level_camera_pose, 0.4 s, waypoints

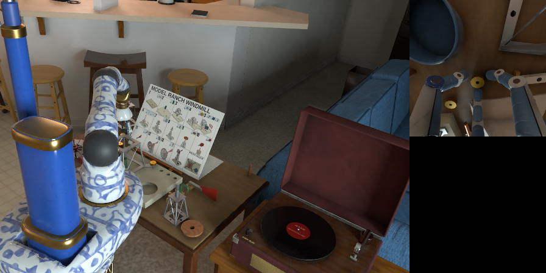R -315 983 1639, 0 100 0, 96 0 28, 38, tips 0 -27 146, 23 13 147, -23 14 147. Base. Camera 1009, 4 51 86, 100 -8 0
R421746660500600500596500528038t500500500i500500500m500500500 B500500500

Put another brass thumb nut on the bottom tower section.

R421746660500600500596500528021t500507501i491495500m508495500
